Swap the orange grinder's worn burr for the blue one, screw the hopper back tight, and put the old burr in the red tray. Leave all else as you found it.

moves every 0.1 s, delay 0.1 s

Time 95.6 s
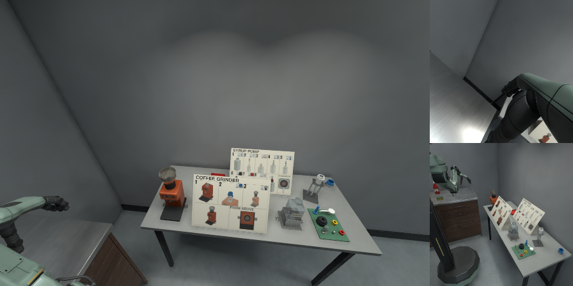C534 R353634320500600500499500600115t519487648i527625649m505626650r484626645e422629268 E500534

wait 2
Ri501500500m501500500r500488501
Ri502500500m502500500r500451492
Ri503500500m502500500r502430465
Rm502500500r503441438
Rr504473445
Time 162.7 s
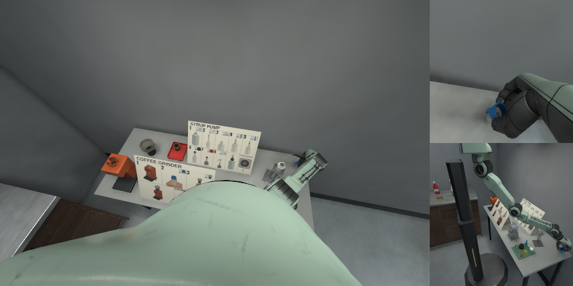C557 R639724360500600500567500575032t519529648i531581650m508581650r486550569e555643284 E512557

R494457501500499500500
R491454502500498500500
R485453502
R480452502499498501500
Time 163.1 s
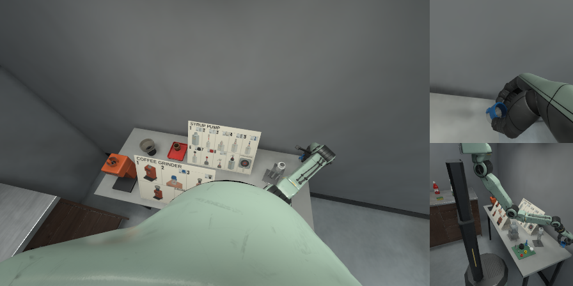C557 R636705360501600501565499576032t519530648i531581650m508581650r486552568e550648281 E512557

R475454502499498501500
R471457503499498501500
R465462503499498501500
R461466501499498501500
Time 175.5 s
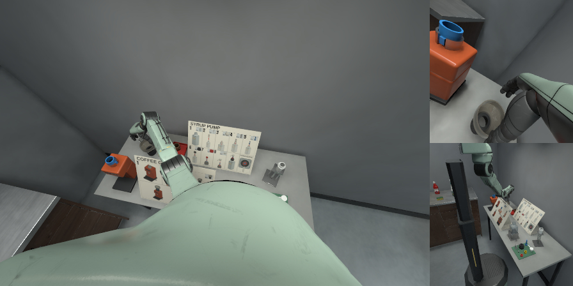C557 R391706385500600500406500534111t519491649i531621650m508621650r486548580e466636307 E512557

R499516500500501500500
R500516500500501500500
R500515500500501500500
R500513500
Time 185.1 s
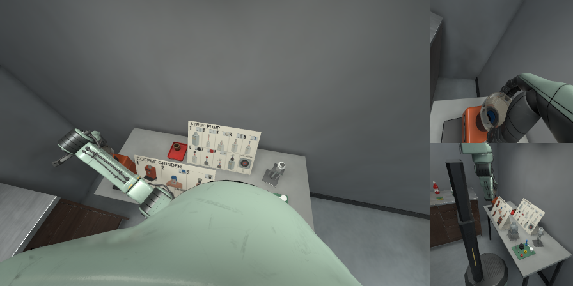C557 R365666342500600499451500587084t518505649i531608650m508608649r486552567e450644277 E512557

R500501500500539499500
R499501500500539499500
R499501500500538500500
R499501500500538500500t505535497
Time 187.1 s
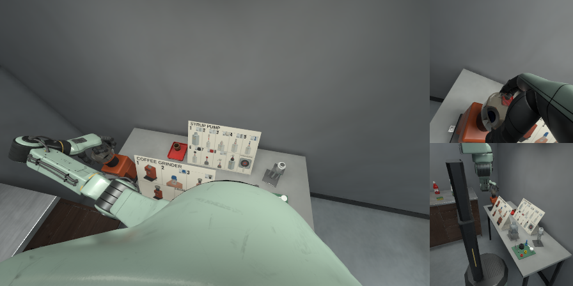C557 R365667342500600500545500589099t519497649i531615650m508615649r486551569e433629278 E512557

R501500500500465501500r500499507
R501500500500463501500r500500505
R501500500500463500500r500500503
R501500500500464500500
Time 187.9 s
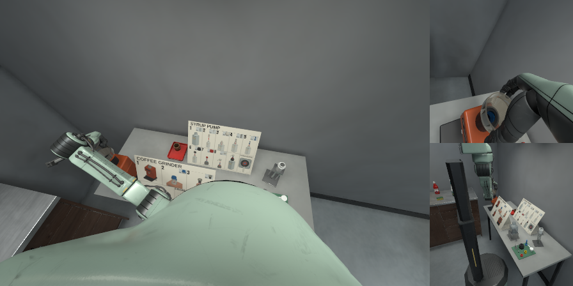C557 R365666342501600501439500579103t519495649i531617650m508618649r486549579e453646279 E512557

R500500501499463501500
R500500501499464501500
R500499501499464501500
R500500501499463500500
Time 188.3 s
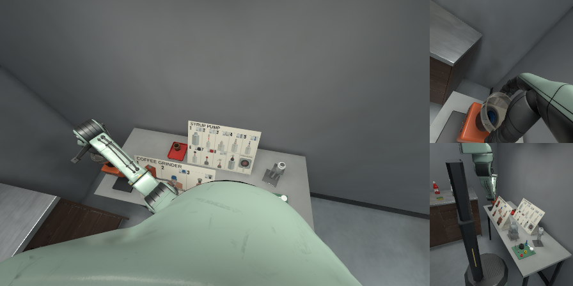C557 R365667342500600501406500534103t519495649i531617650m508618649r486549579e456644287 E512557

R500500501499463500500
R500500501498464500500
R500499500498463500500
R500499500499463500500
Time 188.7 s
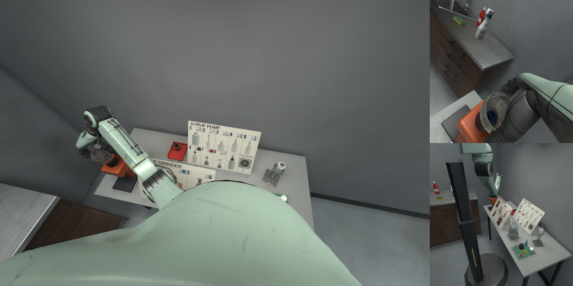C557 R365667342500600501403500477103t519495649i531617650m508618649r486549579e451634298 E512557

R501499500499467500500
R501499500499470500500
R500499500499474500500
R500499500499479499500
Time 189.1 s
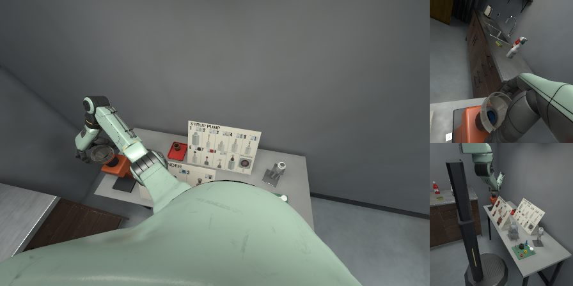C557 R365667342499600501426500433103t519495649i531617650m508617649r486549579e444619306 E512557

R500499500500483499500
R500499500500485500500
R500499500500485500500
R501499500500489500500
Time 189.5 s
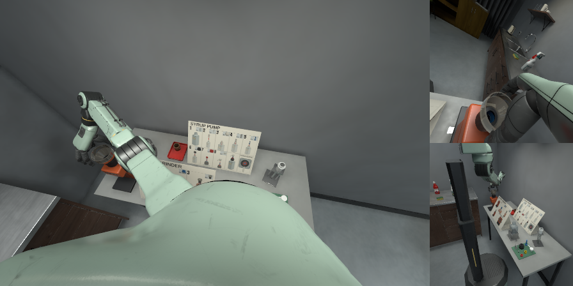C557 R365667342500600500446500416103t519495649i531617650m508617649r486549579e438605311 E512557

hold
hold
R500499500m500499500
Rt500504500i500496500m500495500
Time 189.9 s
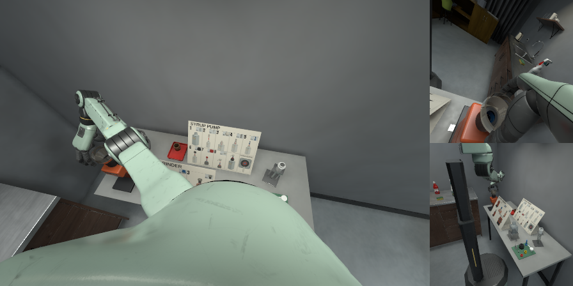C557 R365666342500600500452500412103t519495649i531617650m508617649r486549579e437602312 E512557

R500500500500501500500t500507500i500492500m500492500
R500500500500503500500t500510500i500490500m500490500
R500500500500504500500t500510500i500495500m500494501
R500500500500507500500t500499500i499500500m500499500
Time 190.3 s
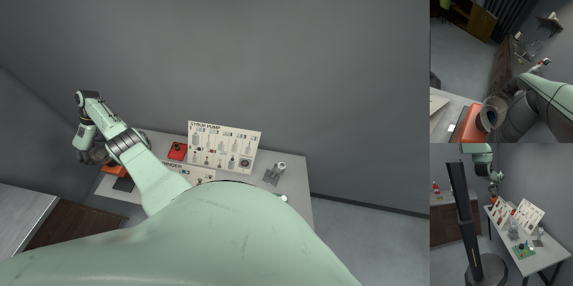C557 R365666342500600500450500414088t519502649i531609650m508609649r486549579e438605311 E512557

R501500500500512500500t501512501i499494501m500494500r500500499
R501500500500517500500t501526500i499487501m500488499r500500496
R500500500500521500500t502537497i499481500m500482498
R500500500500524500500r500500496
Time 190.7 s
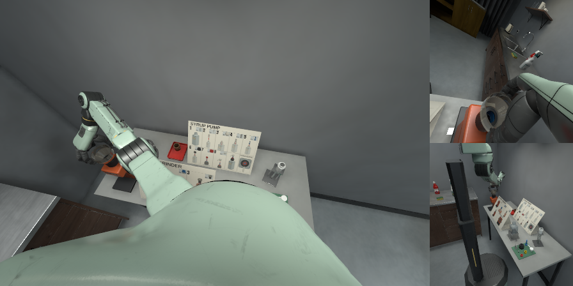C557 R365666342500600500433500426085t519504649i531608650m508608650r486549577e443618307 E512557

R500500500500527500500t502536497r500500497
R500500500500530500500m499482498r500500497
R500500499501533500500r500501497
R500501499501535500500
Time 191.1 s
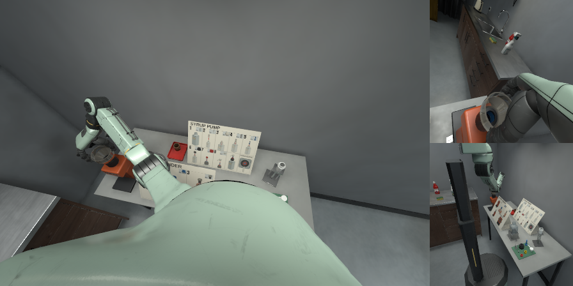C557 R365666342500600500408500462084t519505649i531608650m508608650r486549573e451633298 E512557

R500501500500537500500r500501497
R500500500500537500500
R499500500501537500500r500501497
R499501500501537500500
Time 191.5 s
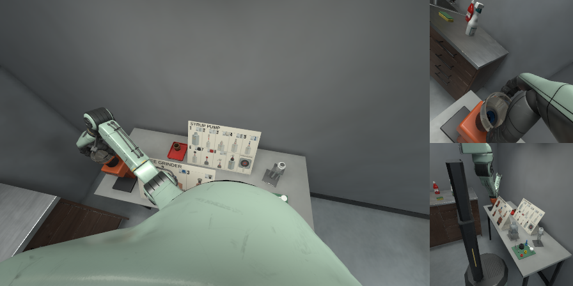C557 R365667342500600500402500518084t519504649i531607650m508608650r486550569e455643288 E512557

R499501500500537500500
R499500500500537500500
R499500500501537499500
R499501500501537499500
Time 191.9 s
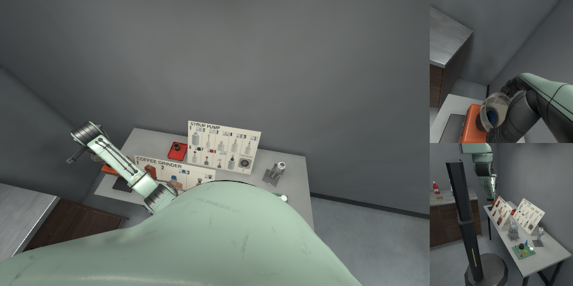C557 R365667342499600499427500568084t519504649i531607650m508607650r486551568e454646280 E512557

R499501500500537499500
R499500500500538499500
R499501500501538499500
R499500500500537499500
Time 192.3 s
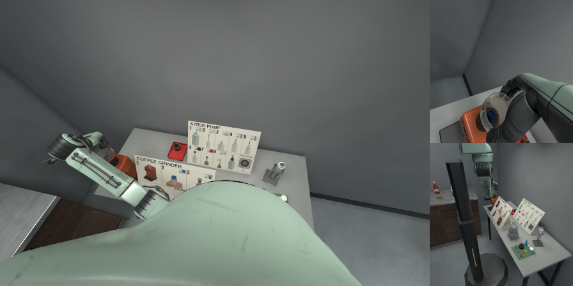C557 R365667342499600500477500597084t519504649i531607650m508607650r486551568e446642276 E512557

R499500500500537499500
R499501501500537498500
R499500501500536498500
R500500501500533499500t505536497m500483498r500501499
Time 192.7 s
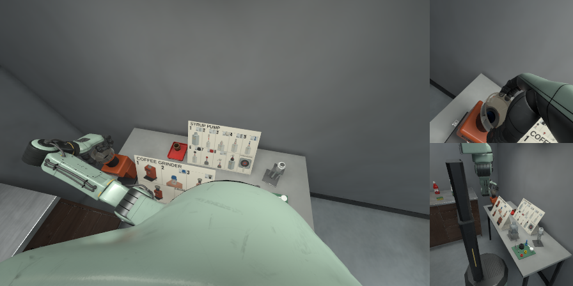C557 R365667342499600500533500594084t518504649i531607650m508607650r486551568e433630278 E512557

R500500501499528499500
R500500500499517499500
hold
hold
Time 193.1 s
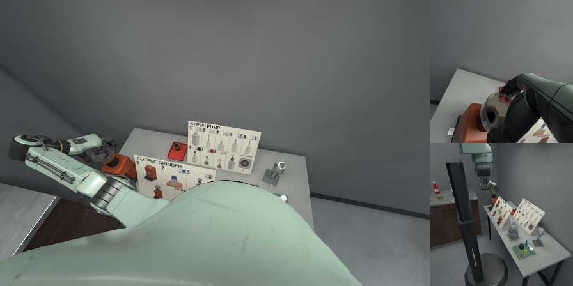C557 R365667342500600500563500578084t518504649i531607650m508608650r486552567e427621280 E512557

Rt503527499i499487500m500487499
R500500501500498500500t501509500i500496500m500496500
Rt499500500i500501500m500501500
R499500501499498499500t500499500
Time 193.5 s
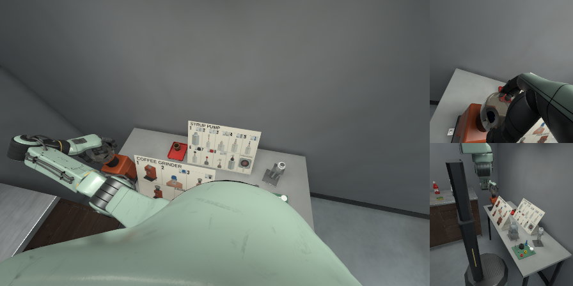C557 R365667342499600501562500579086t519503649i530608650m508608650r486552567e428622280 E512557

R499500500499497499500i500501500m500501500
R500500500499496500500i500501500m500501500
R501500499500491500500t500498500i500503500m500503500
R501500499500485500500t500494500i500507500m500508500r500499504
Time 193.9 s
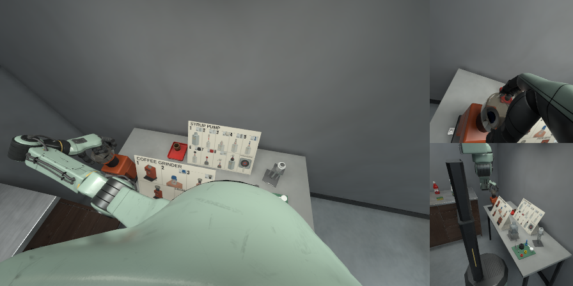C557 R365667342500600500557500582089t519501649i531609650m508610650r486552567e429624279 E512557

R501501499500476500500t500493500r500497507
R501500500500469500500t501497500m500504500r500497509
R501500500500465500500r500498508
R500500500500463500500
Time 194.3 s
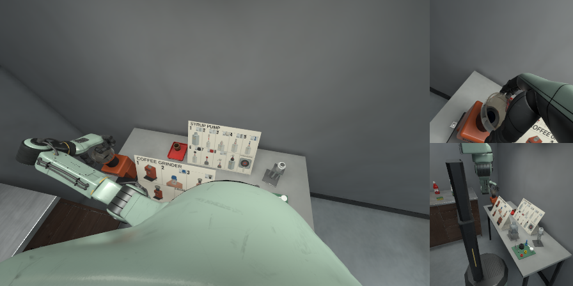C557 R365667342500600500520500598102t519495649i531616650m508617650r486548575e439636276 E512557

R500501500500463500500m501500500r500500503
R501501500500463501500
R501500501500464501500
R500500501500464501500i500501500
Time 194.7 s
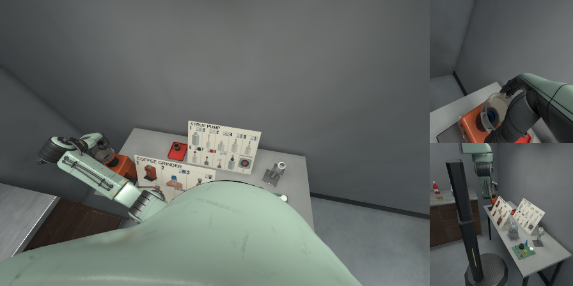C557 R365667342501600500464500593101t519496649i531616650m508617650r486548579e450644277 E512557

R500500500499463500500
R501501500499463500500
R500500500499463501500
R500500500499464501500
